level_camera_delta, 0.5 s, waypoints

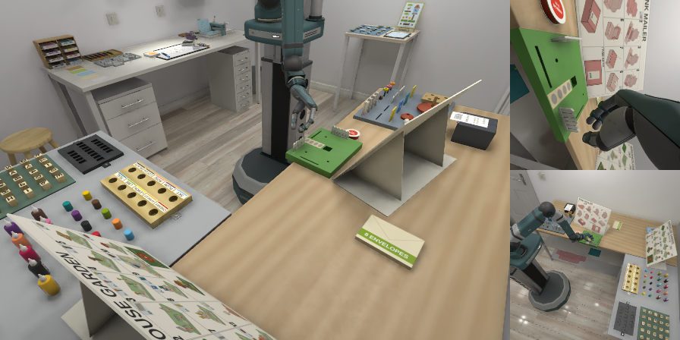R 138 459 818, -40 73 -55, 74 -9 -66, 14, tips 15 32 125, 24 61 126, 7 62 126. Base. Camera 1357, -1 62 79, 100 2 0

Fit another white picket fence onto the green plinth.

R461479531509543451501t500499500i500500500m500501500 B500500500
